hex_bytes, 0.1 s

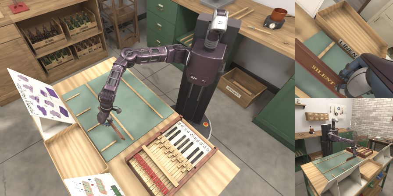R -209 869 511, 25 95 21, -73 32 -60, 4, tips 13 28 105, 20 45 106, 5 45 106, -8 34 51, -16 30 48. Base. Camera 967, 0 78 62, 100 0 0

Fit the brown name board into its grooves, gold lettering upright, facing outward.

89A7957B1800800800FFF800800800800800800800800800800800800800800800800800800
